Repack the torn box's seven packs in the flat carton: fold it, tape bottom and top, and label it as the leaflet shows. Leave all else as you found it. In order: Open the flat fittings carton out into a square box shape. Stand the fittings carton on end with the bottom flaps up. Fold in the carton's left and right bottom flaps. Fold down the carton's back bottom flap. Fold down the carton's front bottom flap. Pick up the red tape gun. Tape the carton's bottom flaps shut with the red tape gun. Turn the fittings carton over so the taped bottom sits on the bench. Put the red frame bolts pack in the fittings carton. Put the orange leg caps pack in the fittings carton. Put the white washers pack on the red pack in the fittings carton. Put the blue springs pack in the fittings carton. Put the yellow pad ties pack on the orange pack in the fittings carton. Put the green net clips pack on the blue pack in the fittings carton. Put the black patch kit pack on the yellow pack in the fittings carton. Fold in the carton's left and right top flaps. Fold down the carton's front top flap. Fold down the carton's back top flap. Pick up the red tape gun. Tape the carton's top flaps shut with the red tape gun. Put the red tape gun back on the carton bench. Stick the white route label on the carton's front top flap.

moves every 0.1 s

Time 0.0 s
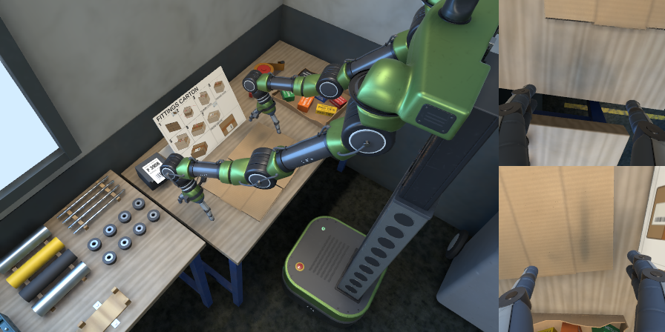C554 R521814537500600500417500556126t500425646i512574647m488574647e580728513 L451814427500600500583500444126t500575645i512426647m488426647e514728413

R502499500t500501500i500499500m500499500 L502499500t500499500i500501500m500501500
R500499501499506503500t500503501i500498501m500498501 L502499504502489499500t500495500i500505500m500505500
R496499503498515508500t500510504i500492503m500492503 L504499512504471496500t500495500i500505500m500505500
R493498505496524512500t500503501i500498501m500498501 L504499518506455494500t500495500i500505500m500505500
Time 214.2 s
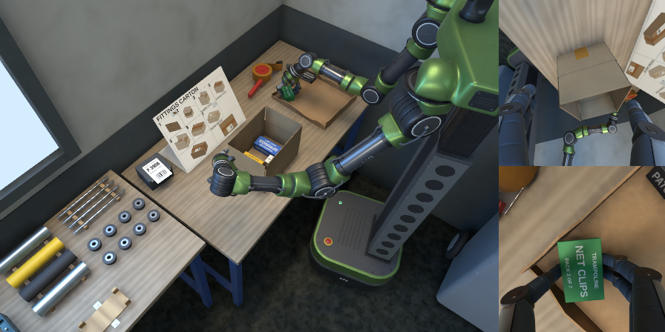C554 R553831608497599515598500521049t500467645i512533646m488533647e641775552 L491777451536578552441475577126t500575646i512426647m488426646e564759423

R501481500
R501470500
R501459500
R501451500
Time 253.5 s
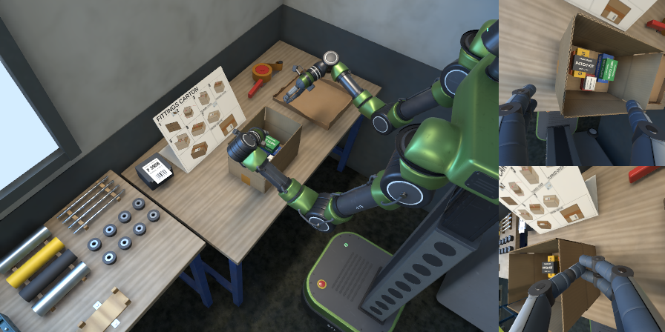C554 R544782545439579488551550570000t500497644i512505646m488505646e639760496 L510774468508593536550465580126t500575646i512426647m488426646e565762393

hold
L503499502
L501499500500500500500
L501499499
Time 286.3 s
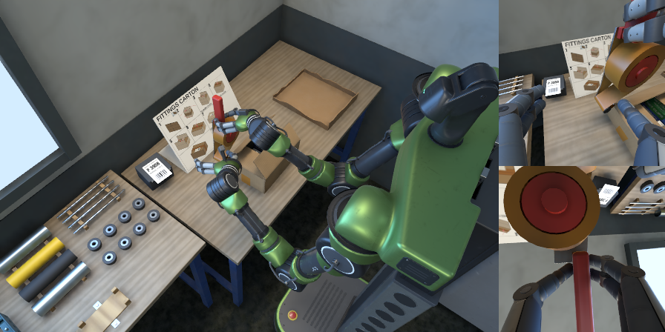C554 R476743475418542539456498410016t500481644i512515645m488514646e585768427 L470761446452550572586512550107t500563645i512439647m488439647e539773348

B487533500
B489527500
B492521500
B494516500
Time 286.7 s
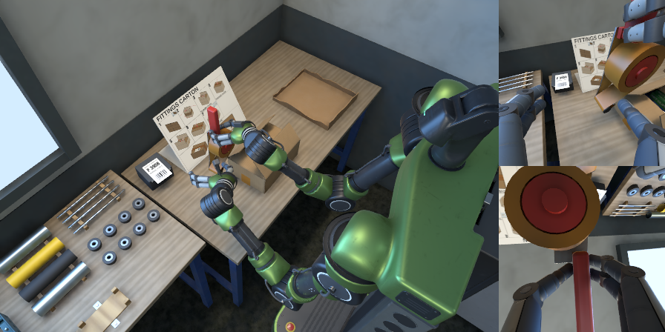C554 R473743464418542539456498410016t500481644i512515645m488514646e582768415 L467761434452550572586512550107t500563645i512439647m488439647e536773336

B497509500
hold
hold
hold
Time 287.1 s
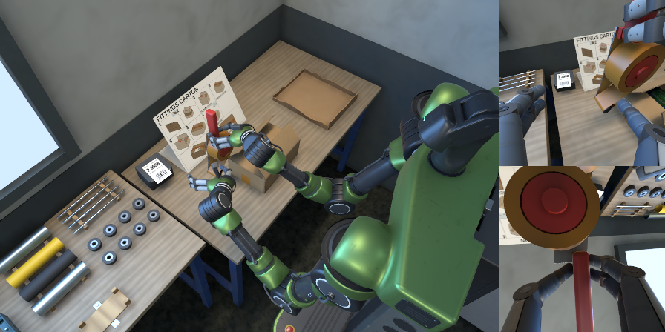C554 R472743461418542539456498410016t500481644i512515645m488514646e581768413 L466761431452550572586512550107t500563645i512439647m488439647e536773334

hold
hold
hold
hold
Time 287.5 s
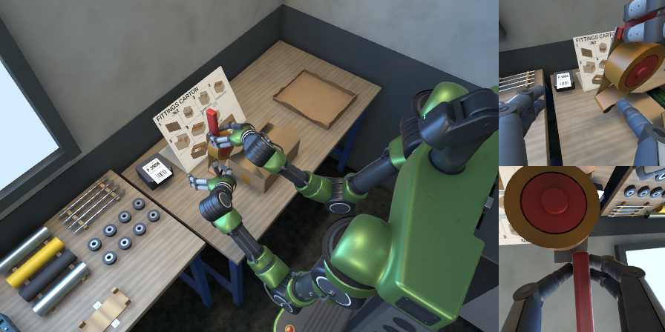C554 R473743461418542539456498410016t500481644i512515645m488514646e581768413 L466761431452550572586512550107t500563645i512439647m488439647e536773334

hold
hold
R520495519496500504500 L509502509498505500500
R537492537492501507500 L516506517496510500500
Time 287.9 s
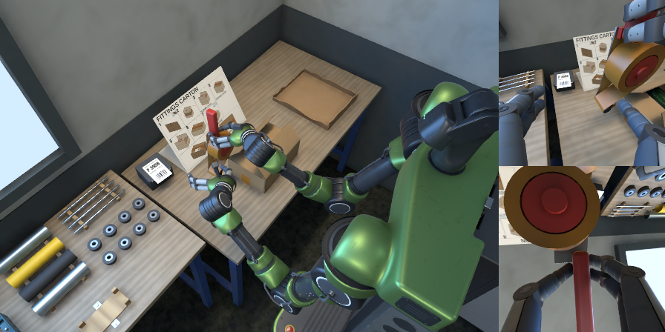C554 R473743462418542539456497410016t500481644i512515645m488514646e581768413 L466761432452550572586512549107t500563645i512439647m488439647e536773334

R554490554488501510500 L523509525494514499500
R559489560486501511500 L526509529493516499500
R561489562486501512500 L526510530493516499500
R561488562486501512500 L526510530493516499500
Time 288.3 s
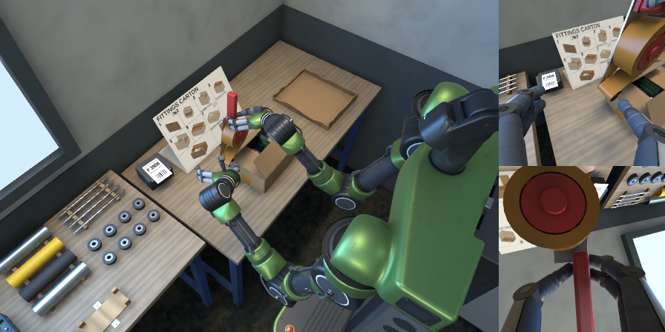C554 R490740479414538534456480412016t500481644i512515645m488514646e591771419 L474765440464556575593514534107t500563645i512439647m488439647e532771339

R560489561487502512500 L525510529493516499500
R560490561487502512500 L525510529493517499500
R560492560487502512500 L525510528493517499500
R560494561486502512500 L525510528493517499500
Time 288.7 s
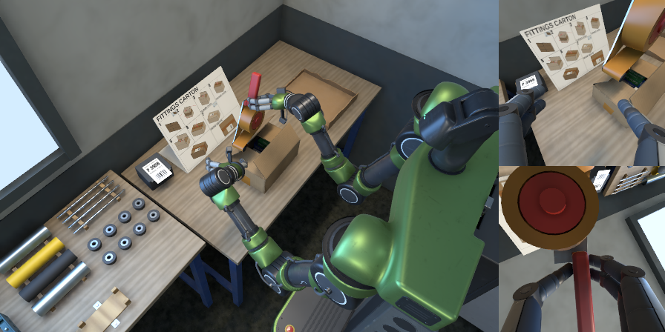C554 R505738497410532531459464417016t500481644i512515645m488514646e598772426 L481768449477561576597515518107t500563645i512439647m488439647e529768346

R560496561486501512500 L525510529494516499500
R560499561486501512500 L525510529494516499500
R560503560486501512500 L524509527494515499500
R560508560486502512500 L523509526494515499500
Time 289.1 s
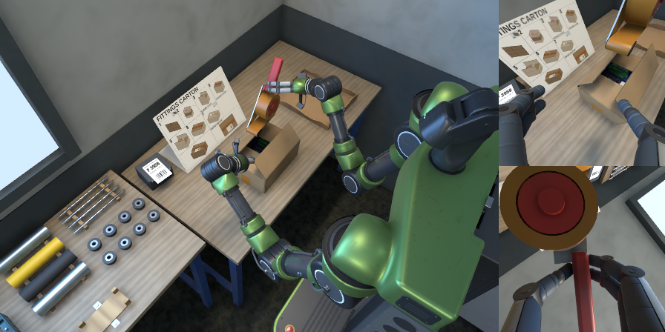C554 R526737519407524527464444425016t500481644i512515645m488514646e604771434 L489772459492567574599514497107t500563645i512439647m488439647e526764355

R559513559486502512500 L522508524494514499500
R558519558486502512500 L521508524494514499500
R556526556486501511500 L520508523494513499500
R554533554487501511500 L518507521495513499500
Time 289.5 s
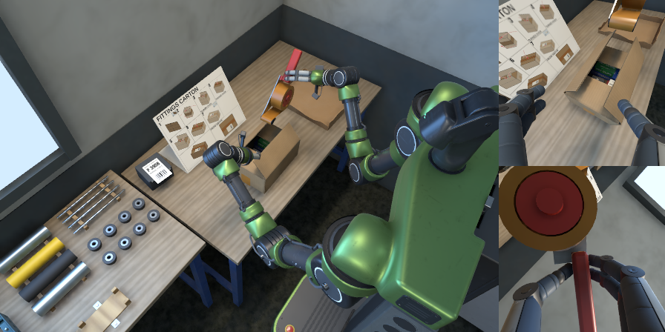C554 R544743538405516525471429435016t500481644i512515645m488514646e610769442 L496775467504572569597513481107t500563645i512439647m488439647e523758363

R551540551488501510500 L518507520495512499500
R548547548488501510500 L517506519495511499500
R543554543489502509500 L516506518496510499500
R539560538490502508500 L515505516496509499500
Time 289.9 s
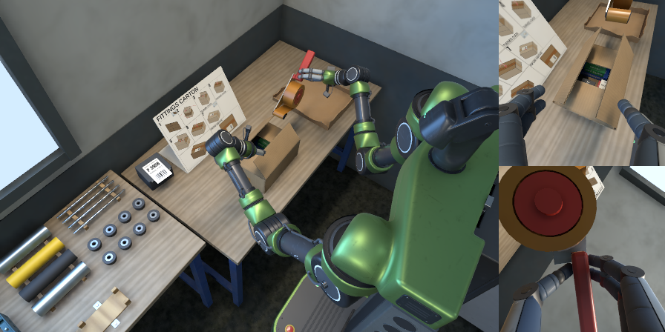C554 R559757554403509524479419445016t500481644i512514645m488514646e616766450 L502778474513576564594510469107t500563645i512439647m488439647e522752371

R533563532492502507500 L514505515497509500500
R528564526493501505500 L514505514496509500500
R523563521495501504500 L512504512497508500500
R518559517496501503500 L510503511497507499500
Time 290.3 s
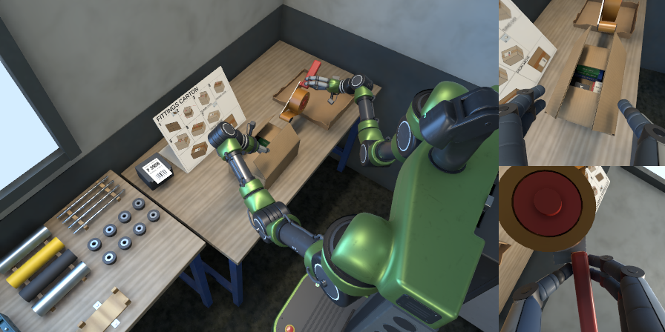C554 R569778564403504524484414452016t500481644i512514645m488514646e619763456 L506780479519578559591508459107t500563645i512439647m488439647e521746378

R513548512 L509503509498506499500
R509535507498501501500 L508503508498505500500
R506520503 L506501505499504500500
hold
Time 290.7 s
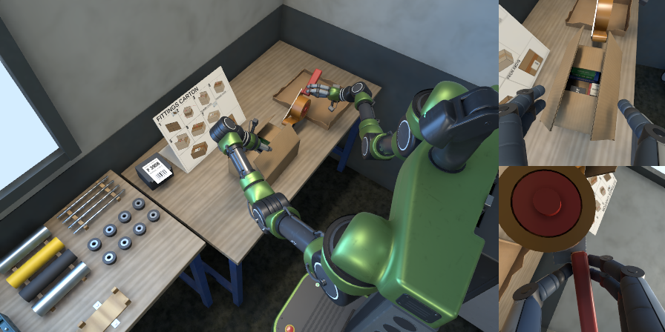C554 R572792568403503525486412454016t500481644i512514645m488514646e621760461 L509781483523579556588507454107t500563645i512439647m488439647e520742382

hold
hold
R500498498
hold
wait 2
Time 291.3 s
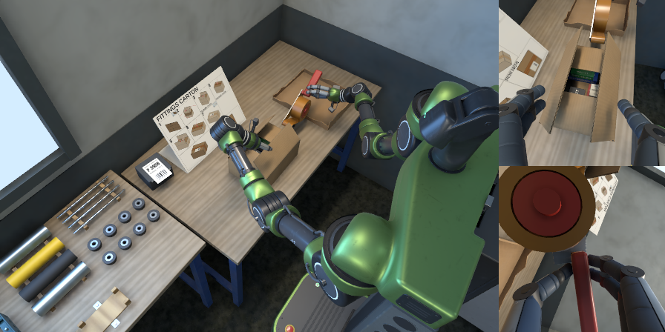C554 R572793568403503525485412454016t500481644i512514645m488514646e621759461 L509781483524579556588507453107t500563645i512439647m488439647e520741383

R499497497499499501500 L500498497
R499497496 L500498496
hold
hold
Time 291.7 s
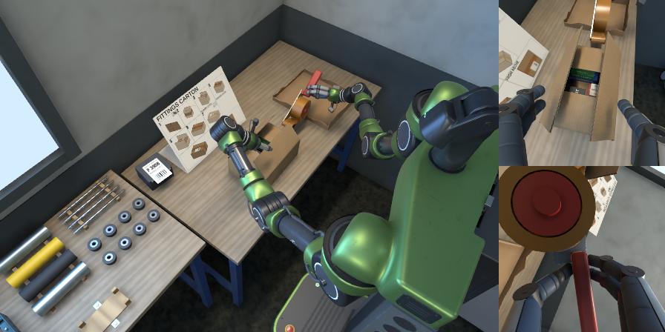C554 R572792568403503524486412455016t500481644i512514645m488514646e621759461 L509781483524579556588507453107t500563645i512439647m488439647e520741382

R500497498
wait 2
R500499498 L500499505
R500501498499501501500 L499501511
R499502498 L499514511500501500500
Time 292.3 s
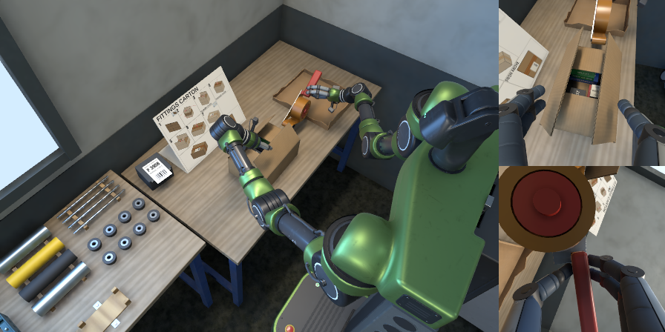C554 R572793568403503524486412455016t500481644i512514645m488514646e621759461 L509781485524579556588506453107t500563645i512439647m488439647e520740384

R499503498 L499528507500500500500
R499502499499501501500 L500537501500497500500
R500502498 L501537498500492500500
R500502498499501501500 L502535497500487500500
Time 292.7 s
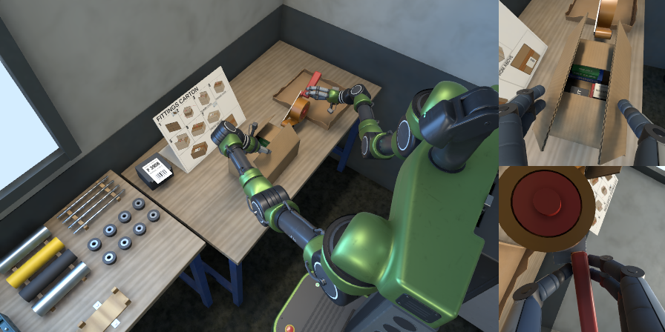C554 R572794568403503525486411456016t500481644i512514645m488514646e621759461 L509792486522580556590506456107t500563645i512439647m488439647e519737385

R500502498499501501500 L503532496500482501500
R500503498 L503529496500478501500
R500503499499501501500 L504528496500475500500
R500503499499501501500 L503526496500477500500
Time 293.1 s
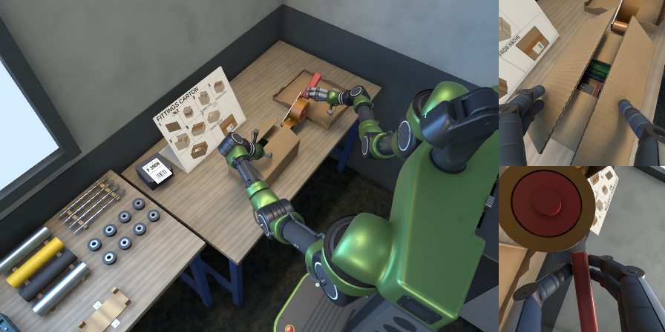C554 R572796568403502526486411456016t500481644i512514645m488514646e621759461 L509801486508580560597507478109t500563645i512439647m488437646e524746379

R499503499 L503523496500480500500m500502500
R499502499499501501500 L502520496500487500500m500503500
R499503499499501501500 L501517497500492500500m500504501
Rt500524489i500479490m500478489 Lt500498501
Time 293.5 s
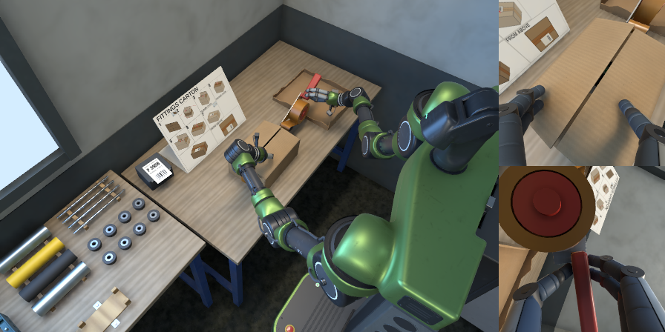C554 R571797568404502527486411457016t500481644i512514645m488514646e621759461 L509805486500579561599507490109t500564645i512439647m488436646e528752375

Lm500505501
Lm500505501
hold
Lt500497501
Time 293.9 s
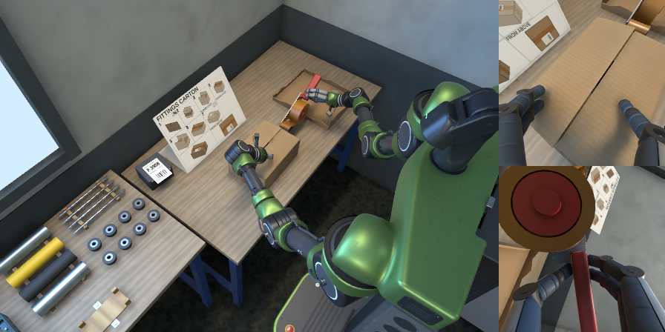C554 R571798568404502527486411457016t500481644i512514645m488514646e620759461 L509806486500579561599507491109t500564645i512439647m488437646e528752375

Lm500505502
R497498496 Lt500496501
R492499491 Lm500506502
R488500486
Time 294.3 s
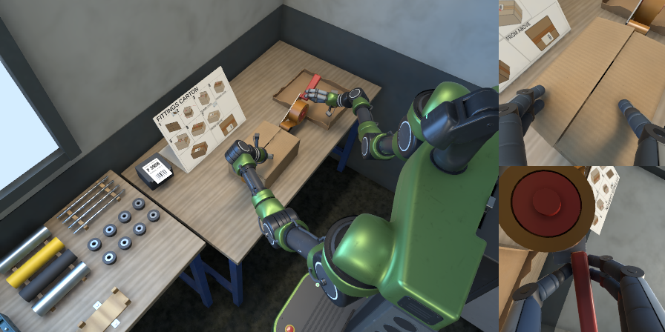C554 R571798567404502527486411457016t500481644i512514645m488514646e620760461 L509806486500579561599507491109t500564645i512439647m488437646e528752375

R487500484 Lt500496501
R489500485 Lm500507502
R491500488
R493503490i500482491
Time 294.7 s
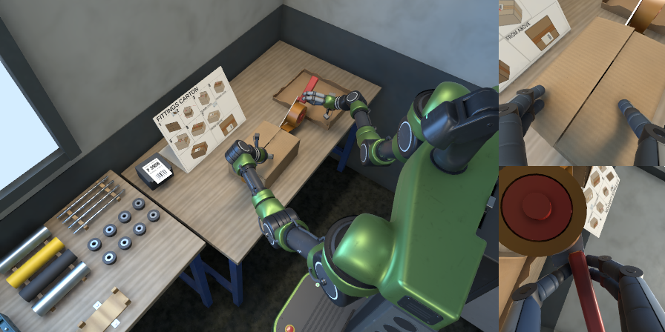C554 R568798563404502528486411456016t500480644i512512644m488514646e619763456 L509806486500579561599507491109t500563645i512439647m488437647e528752375

R494507493 Lt500496501m500508501
R496511494
R497513495 Lm500509501
Lt500495501
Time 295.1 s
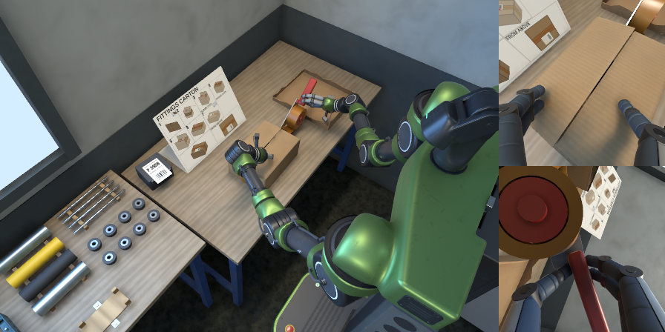C554 R567801562404502528485411456016t500480644i512512644m488515646e619763455 L509806486500579561599507491109t500563645i512439647m488437646e528752375

R498503496
R498493497 Lm500510502
R498484497
R498476497
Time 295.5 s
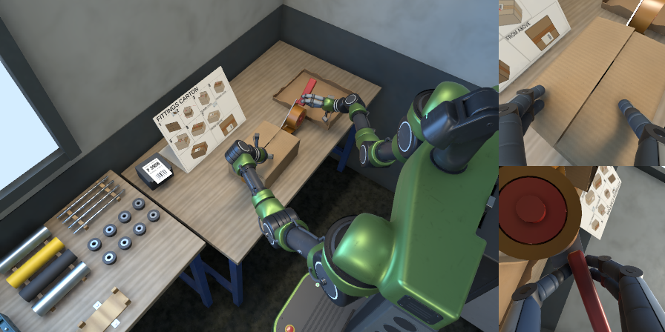C554 R567800562404502528485411456016t500480644i512512644m488516647e618763454 L509806486500579561599507491109t500564645i512439647m488437646e528752375

R499472498t500526489i500484492m500475488
R499471498 Lt500494501m500511502
R499472498
R498469496502500499500 Lt500494502
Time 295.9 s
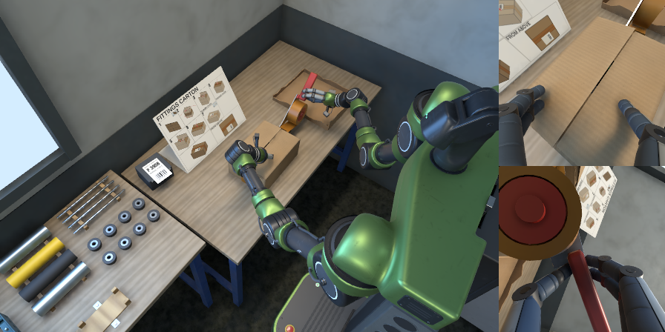C554 R567791562404502528485411456016t500480644i512512644m488516647e618764453 L509806486500579561599507492108t500563645i512439647m488437646e528752375

R496462492510500493500 Lt500494502m500512502
R493456487518500487500
R490454483523500483500
R486455478525500482500 Lm500512503
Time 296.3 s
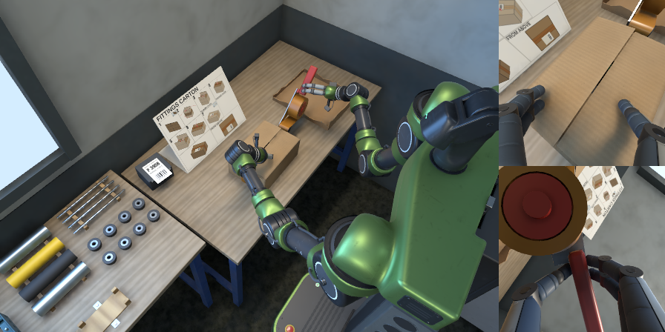C554 R564779559405511529473424440016t500480645i512512644m488514646e617767447 L509806486500579561599507492108t500563646i512439647m488438646e528752375

R483458474526500481500
R480461471527500481500 Lt500493501
R477465468527500481500 Lm500512502
R474469465527499481500
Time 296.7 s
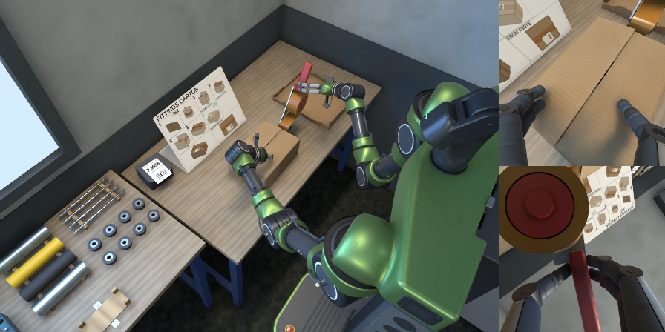C554 R558768550408522534460452422016t500480645i512512644m488514646e615771437 L509806486499579561599507492107t500562646i512439647m488438647e528752375

R472474462527499481500
R471477459527499480500 Lm500513502
R470479458528500480500
R470483458527500481500 Lt500495501
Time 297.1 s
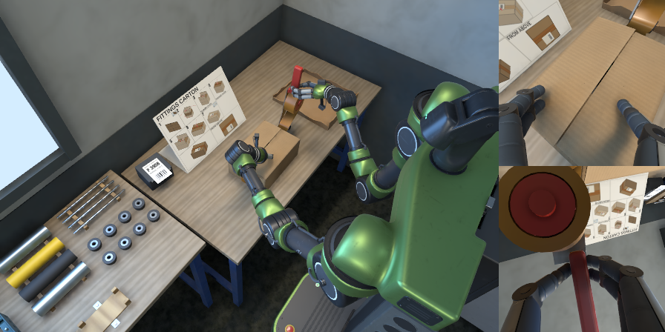C554 R551762540413530540454481413016t500480645i512512644m488513646e614774425 L509806486499579561599507492106t500562646i512439647m488438647e528752375

R470488458526500482500 Lm500513501
R471494459525500483500
R471499460525500483500t500527488i500484493m500479490
R472502460524499483500 Lt500496501
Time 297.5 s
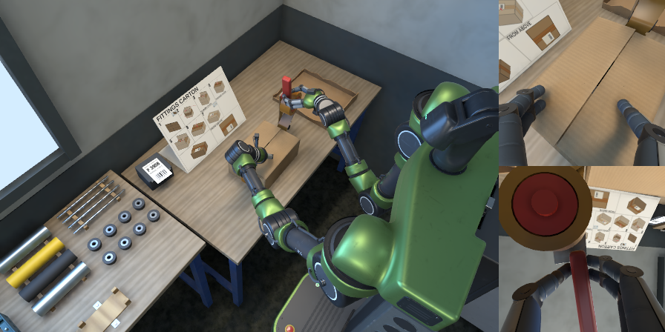C554 R540760526421534550453519414016t500480645i512513644m488513645e616776414 L509806486499579561599507492106t500562645i512439647m488439646e528752375

R471503460524499483500
R471504460524499482500
R471504460524500482500
R476503467520499485500 Lm500511502
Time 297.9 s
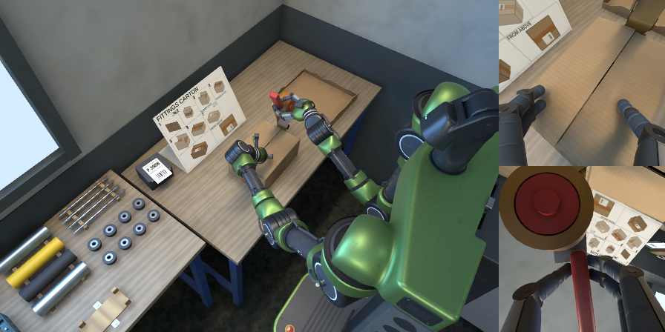C554 R531762514427535559460548422016t500480645i512513645m488513645e620776406 L509806486499579561599507492106t500562645i512439647m488439646e528752375

R485501478514499491500
hold
hold
R500499499502500499500 Lm500510502
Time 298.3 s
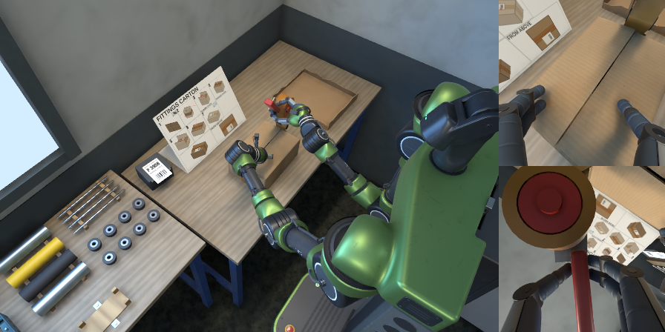C554 R529762510428534561463556426016t500480645i512514645m488513645e622776404 L509806486499579561599507492106t500562646i512439647m488439647e528752375

Lt500497501
hold
R500499499501500499500
hold
R500500498500503500500 Lm500509502
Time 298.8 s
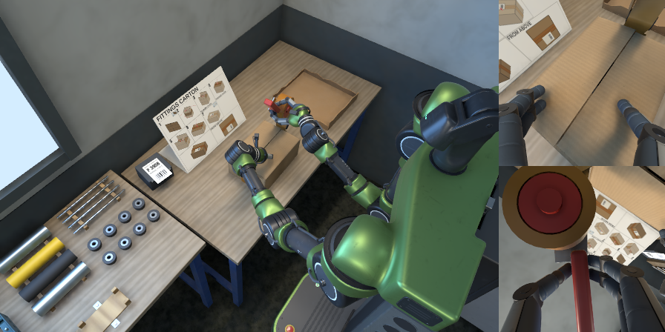C554 R529763510429534561463557426016t500480645i512514645m488513645e622776404 L509806486499579561599507492106t500562646i512439647m488440647e528752375

R499501496498506503500
R496504493493506506500
R494505490489504509500
R489504483488501509500 Lm500508501
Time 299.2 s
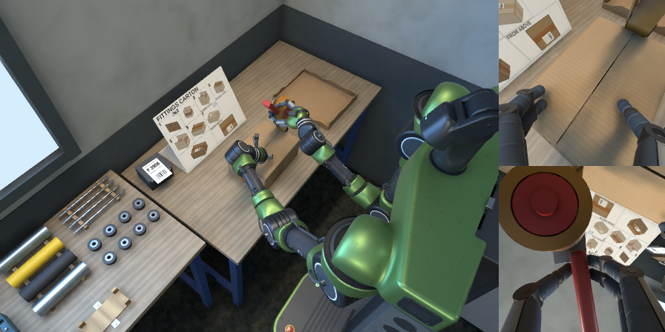C554 R528764508430534563456548424016t500481645i512513645m488514646e621776405 L509806486500579561599507492104t500562646i512439647m488442648e528752375

R484502476489500508500 L501506497t500498501
R479501471492500505500 Lm500504500
R477500469495500503500m500476488 Lm500503500
R476499468497500502500 Lm500502500
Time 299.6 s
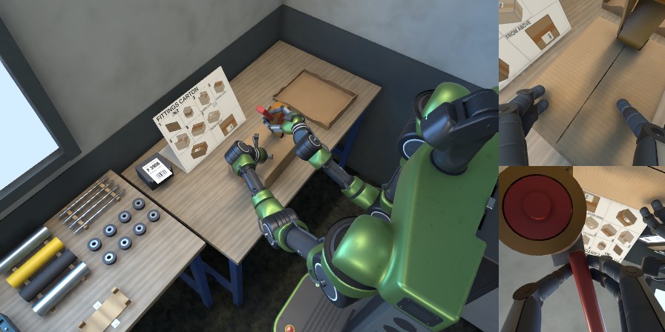C554 R521764500428535560453540421016t500481644i512513645m488515646e621776405 L509806486500579561600506492103t500561646i512439647m488443647e528752375

R478499469497500502500 Lt500499500m500501500
R484500477
R491500487 Lt500499500m500499500
Lt500501500
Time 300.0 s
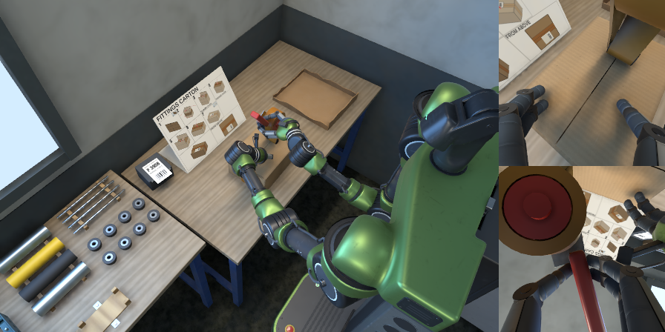C554 R517764493428535560453538421016t500481644i512513645m488515646e621776406 L509806486500579561600506492103t500561646i512439647m488443647e528752375

Lm500498500
Lm500497500
hold
L495500495t500510500i500492500m500488500
L484490492t500517499i500490501m500481499
